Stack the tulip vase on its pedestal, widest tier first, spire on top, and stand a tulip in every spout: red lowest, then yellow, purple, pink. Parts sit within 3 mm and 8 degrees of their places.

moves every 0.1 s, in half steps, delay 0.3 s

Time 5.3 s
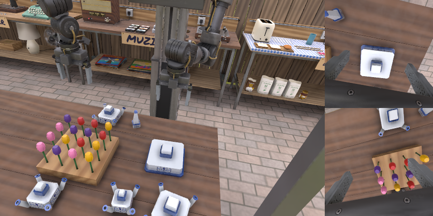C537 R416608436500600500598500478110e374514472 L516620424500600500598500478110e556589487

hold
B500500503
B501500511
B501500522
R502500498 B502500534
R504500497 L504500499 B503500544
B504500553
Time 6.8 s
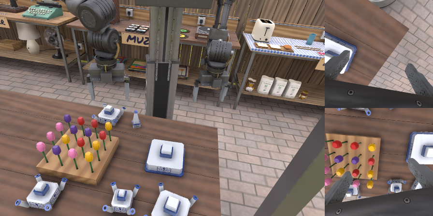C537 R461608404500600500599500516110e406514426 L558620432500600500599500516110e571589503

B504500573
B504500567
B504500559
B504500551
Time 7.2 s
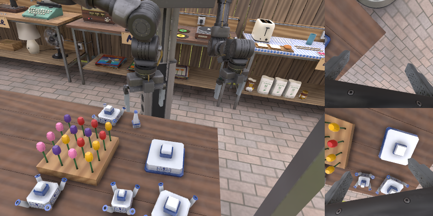C537 R494608395500600500592500538110e435514403 L582620444500600500592500538110e578589516

R498500500 B503500542
R496500499 B502500532
L498500500 B501500521
B501500511
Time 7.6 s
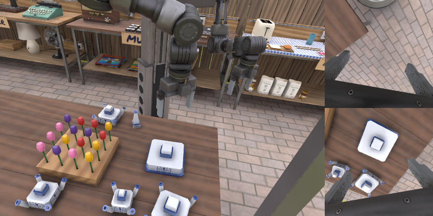C537 R519608393500600500584500554110e461514390 L597620456500600500584500554110e580589527

R496500501 L496498497
hold
hold
hold
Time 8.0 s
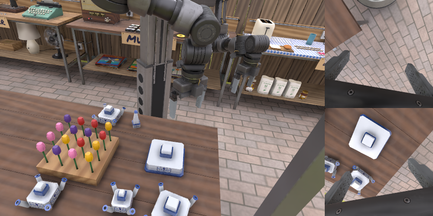C537 R526608393500600500581500558110e471514386 L601620461500600500581500558110e581589532

hold
hold
R500506500 L500506500
R500520500e500518500 L500520500e500518500
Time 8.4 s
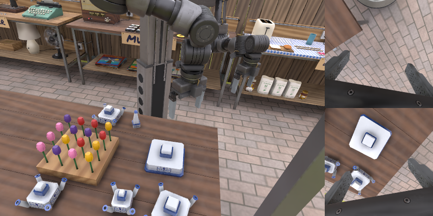C537 R526608393500600500581500558110e471514386 L601620460500600500581500558110e581589531

R500536500e500536500 L500536500e500536500
R500552500e500550500 L500552500e500548502
R500552500e500550500 L500552500e500546502
R500550500e500548500 L500550500e500546502
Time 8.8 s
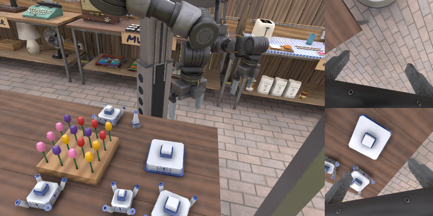C537 R526610393500600500581500558110e471516386 L601622460500600500581500558110e581590531

R500546500e500546500 L500546500e500546500
R500544502e500546500 L500544500e500546500
R500540502e500544500 L500540500e500546498
R500530500e498536498 L500530500e501542496
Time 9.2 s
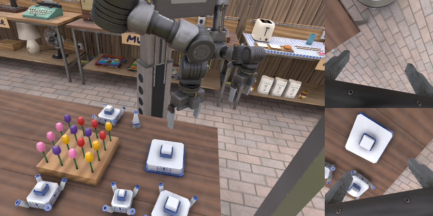C537 R526621393500600500581500558110e471525386 L601633460500600500581500558110e581599532

hold
hold
hold
hold
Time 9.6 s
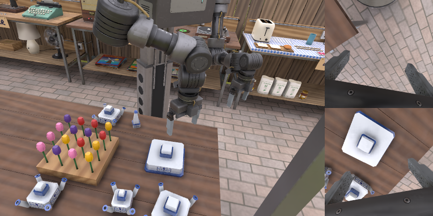C537 R526628393500600500581500558110e471534386 L601640460500600500581500558110e581608531

hold
R499508478497494496462
R496516453493488491500
R490524426488480484500
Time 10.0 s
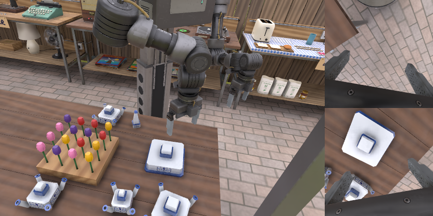C537 R526628393500600500581500558110e471534386 L601639460500600500581500558110e581609531

R488530408487474480500
R486532391483472478500
R487532383483470478500
R488530381481470477500e459512507
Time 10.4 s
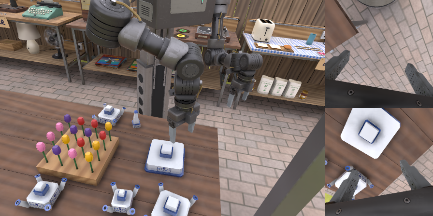C537 R525631383507600495575498566074e466535386 L601640460500600500581500558110e581609531

R485528383481470475500e471512504
R485524385481468475500e477516507
R484520391481468475500
R483524403483472478500
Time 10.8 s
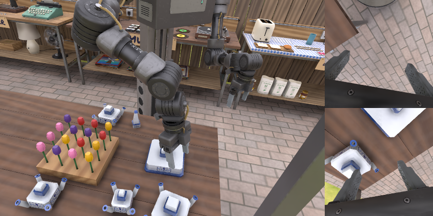C537 R522638360524596487560496580072e457538387 L601640460500600500581500558110e581609531

R485530415483474480500
R491538446488482486500
R495542475493490493500
R499530494
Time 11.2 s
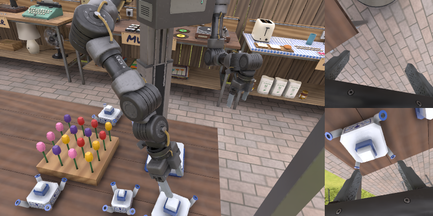C537 R518642340541590483542498591072e454542389 L601640460500600500581500558110e581609531

R502514498
hold
hold
hold
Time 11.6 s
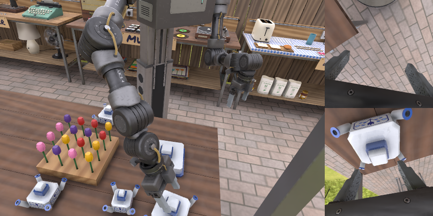C537 R517649335546587482536500593072e458550391 L601640460500600500581500558110e581609531

R506526503500500498500
R510552503
R510564503
R504554501
R500532500
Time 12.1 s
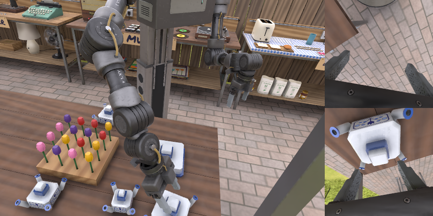C537 R518650334547587482536500593072e460551391 L601640460500600500581500558110e581609531

hold
hold
R500500502500500500467
hold
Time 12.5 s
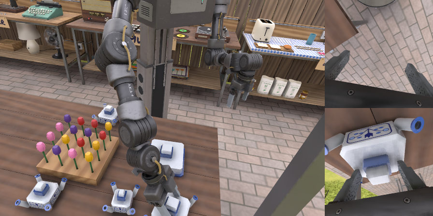C537 R519661335547587482536500593072e468560395 L601640460500600500581500558110e581609531

hold
hold
hold
hold
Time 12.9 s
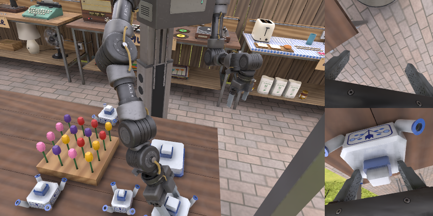C537 R519661335547586482536500593069e468561395 L601640460500600500581500558110e581609531

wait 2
R500496500500500500490
R500478500
R502454502
R501428510
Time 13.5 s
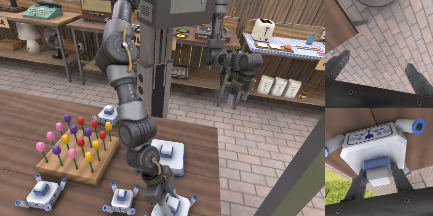C537 R519661335547586482536500593046e468561395 L601640460500600500581500558110e581609531

R498416530498496500500e425426476
R495430566498494500500e411434486
R495454600498490500500e411454498
R494470618499488496500e418474507
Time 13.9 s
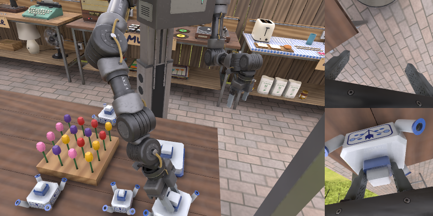C537 R519653336546587482536500593046e462554392 L601640460500600500581500558110e581609531

R496466621501484494500e424474512
R494462620501484492500e429476515
R494458620503482494500e435474516
R492454618502484498500e448474513
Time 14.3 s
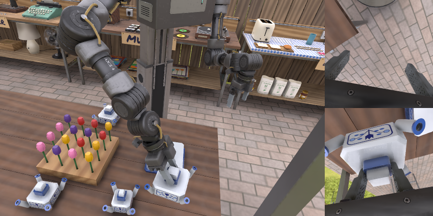C537 R518644355548586483530502595046e445544391 L601640460500600500581500558110e581609531

R491456616502484500500
R489476610502486502500
R489502597501486504500
R494528562
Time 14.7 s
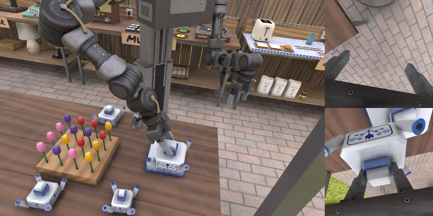C537 R517636378551585489520500598046e432539394 L601640460500600500581500558110e581609531

R498540528
R499530506
R500510502
R500498500
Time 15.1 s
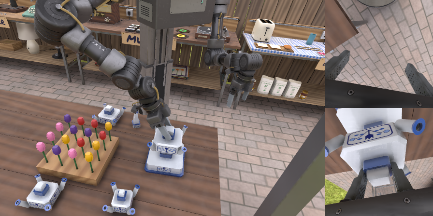C537 R515637394550586494513500599046e428540396 L601640460500600500581500558110e581609531

hold
hold
hold
hold
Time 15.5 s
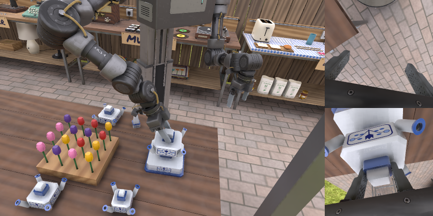C537 R515640394550586494512500599046e429542396 L601640460500600500581500558110e581609531

R500496500
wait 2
R502498502
R500502502
R499506504
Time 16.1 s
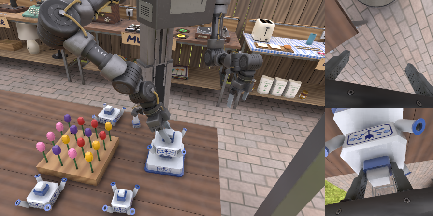C537 R515640394550586494512500599046e430542396 L601640460500600500581500558110e581609531

R497508504
R500508502
R500508502
R500508502
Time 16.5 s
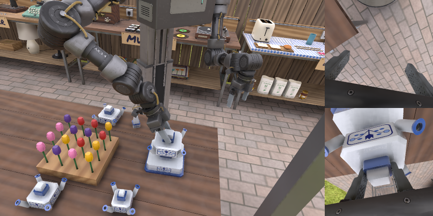C537 R515642394550586494512500599046e430543396 L601640460500600500581500558110e581609531

R500510502
R500510500
R500508500e508502497
R500508500
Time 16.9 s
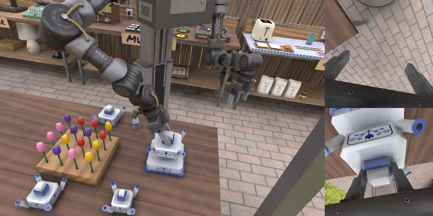C537 R515644394550586494512500599046e430544397 L601640460500600500581500558110e581609531

R500506500
hold
hold
hold
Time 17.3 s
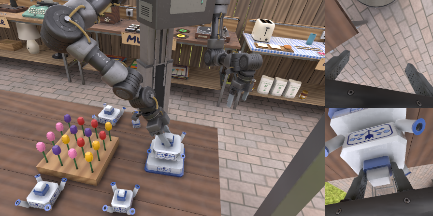C537 R515647394550586494512500599046e432546396 L601640460500600500581500558110e581609531

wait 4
R500500500500500500526
hold
hold
R500500502
hold
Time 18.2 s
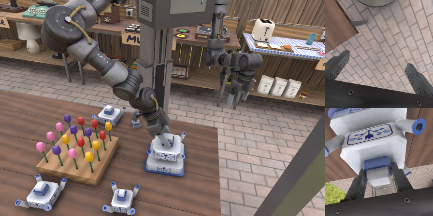C537 R515647394550586494512500599051e432546396 L601640460500600500581500558110e581609531

hold
R496486501
R494462503
R483448510505508505500
R467450522515516510500
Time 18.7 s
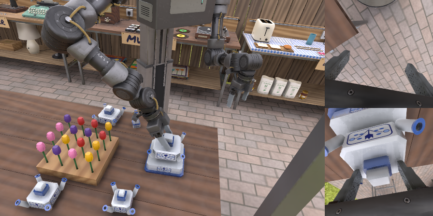C537 R515647394550586494512500599072e432546396 L601640460500600500581500558110e581609531

R455466532522524513494
R453484536526528514500
R455498536526528516500
R455508538528528516500
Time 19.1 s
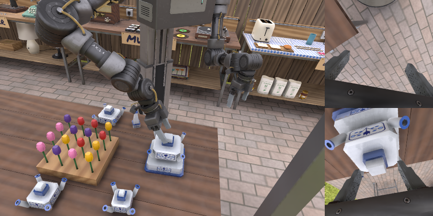C537 R512639396547588495518496598072e427540397 L601640460500600500581500558110e581609531

R455512538528528516500e496490499
R452514540528528518500e498494500
R454512540526528518500e496496501
R452512544526528518500
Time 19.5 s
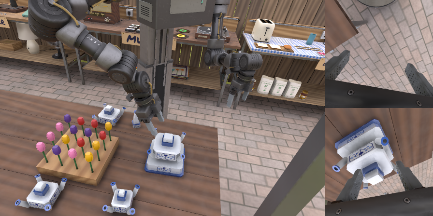C537 R503637403539592503537482591066e424538398 L601640460500600500581500558110e581609531

R450512546526528516500
R448512545526526516500
R443512549528526518500
R441510551528526520500
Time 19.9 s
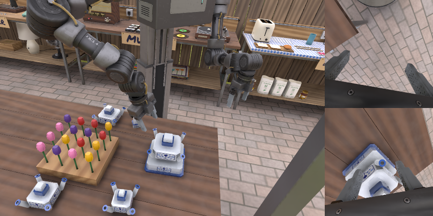C537 R494640412529595514556471578066e423537398 L601640460500600500581500558110e581609531

R438510554528526520500
R436508554526526520500
R434508556526526520500
R434506556526528520500
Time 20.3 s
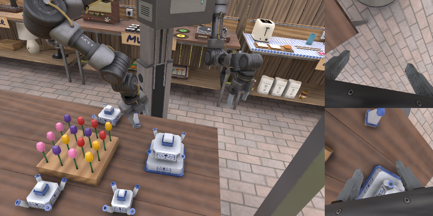C537 R483642421522594526573466560066e419537401 L601640460500600500581500558110e581609531

R434504556526528520500e476494515
R434500556526526520500e476492515
R436498554526526520500e478494515
R438498554523526521500
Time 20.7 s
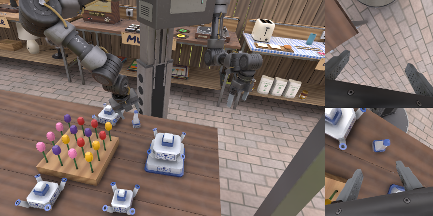C537 R470643432516590539586468539066e414537404 L601640460500600500581500558110e581609531

R443498549523528521500
R446496545523528521500
R452494540522530519500
R455492538522530519500
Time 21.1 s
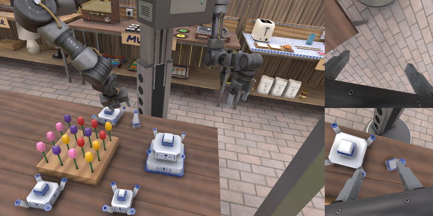C537 R458643443513585552595475517066e410536407 L601640460500600500581500558110e581609531

R459498535522530519500
R461506533522530519500
R468520528518524515500
R480534517511516510500
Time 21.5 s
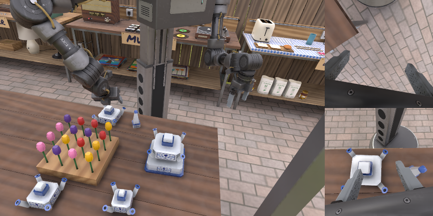C537 R448642452514577562599487494066e405535411 L601640460500600500581500558110e581609531

R491534509505508505500
R497520504
hold
hold
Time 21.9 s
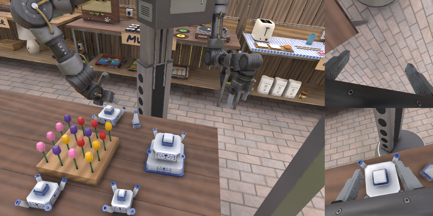C537 R442646457517571568597499477066e405538412 L601640460500600500581500558110e581609531

R498528500
R498554502
R500564502
R500554500
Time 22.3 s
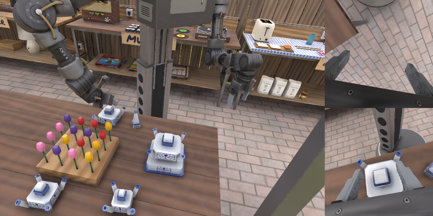C537 R441648458517570569597500476066e406540411 L601640460500600500581500558110e581609531

R500532500
hold
hold
R500498500498500500467
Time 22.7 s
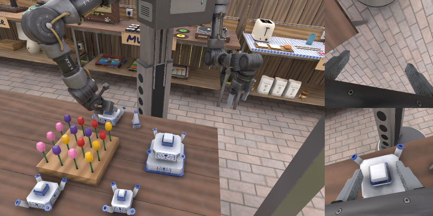C537 R441659458517570569597500476066e412548410 L601640460500600500581500558110e581609531

hold
hold
R500500500
hold
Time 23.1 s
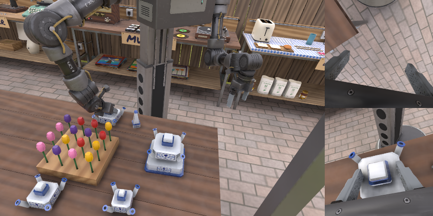C537 R441661458517571568597500476066e412549410 L601640460500600500581500558110e581609531

hold
hold
hold
R500496500500500500490
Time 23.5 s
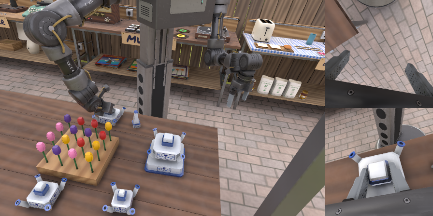C537 R441661458517571568597500476040e412549410 L601640460500600500581500558110e581609531

R500480500
R500458500
R502432502
R502414500
R502398498
R505388495
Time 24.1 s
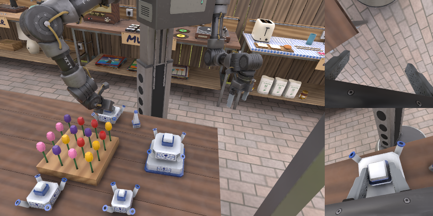C537 R441656457517571568597500476040e410547410 L601640460500600500581500558110e581609531

R511384489502498498500
R523390481503498494500
R543416461503496490500
R560444441504494486500
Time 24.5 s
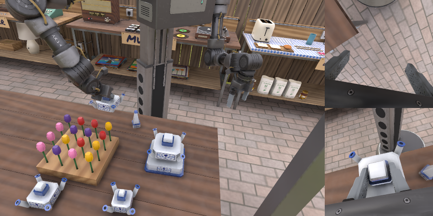C537 R441636457517571568597500476039e401533415 L601640460500600500581500558110e581609531

R575476425504492484500
R582498418504492484500
R584508418504492486500
R584506418502490488500e577530440
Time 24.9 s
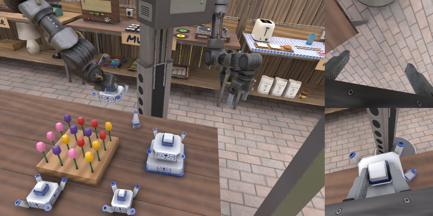C537 R450620448520569570598493479039e397526417 L601640460500600500581500558110e581609531

R583500422501490492500e585524439
R585496425501490494500e588518443
R588490427500490498500
R588484427500492500500
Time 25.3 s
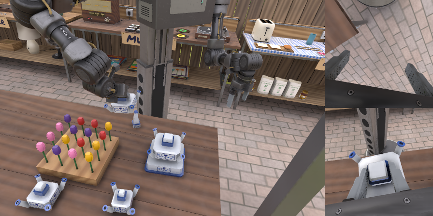C537 R466622432521566572598485485039e409532406 L601640460500600500581500558110e581609531

R590476431497494504500
R591472435497496508500e605486457
R593466442497498510500e608470460
R592462444496502514500e609458466
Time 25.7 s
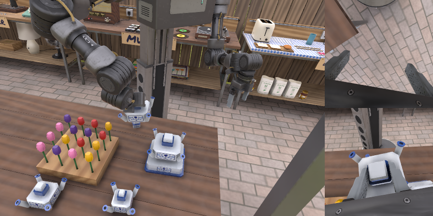C537 R483620417517565574598484491039e427535395 L601640460500600500581500558110e581609531

R592462444496506516500e610460474
R590472447496506516500e613468485
R574510457496506512500e608496490
R554550471497504510500
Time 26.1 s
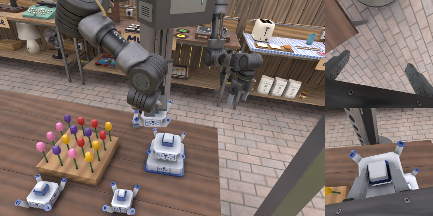C537 R501613404512568572599492492039e448531387 L601640460500600500581500558110e581609531

R528566484
R509558495
R498534500
hold
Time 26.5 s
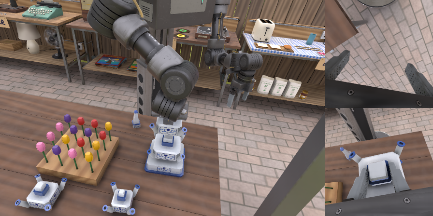C537 R514617396508570571599500488039e470529385 L601640460500600500581500558110e581609531

hold
hold
hold
hold
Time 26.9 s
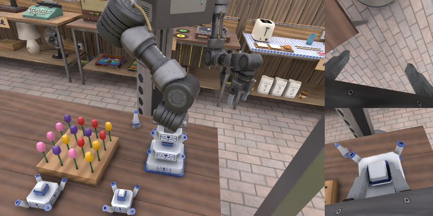C537 R514623396508571570599500488039e475534386 L601640460500600500581500558110e581609531

hold
R498498502
hold
hold
hold
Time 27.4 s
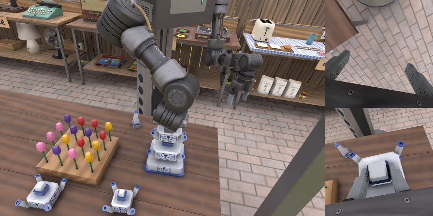C537 R514623396508571570599500488039e475534386 L601640460500600500581500558110e581609531

R500498502
R498502502
R498506502498500500500
R498510502
R500510500
R500510500
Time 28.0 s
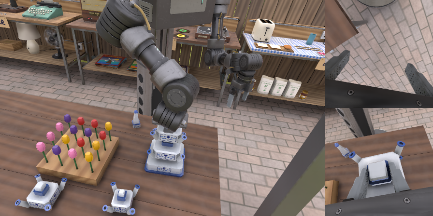C537 R514624396508571570599500488039e475535386 L601640460500600500581500558110e581609531

R500510500
R500510502
R500510502
R500510500
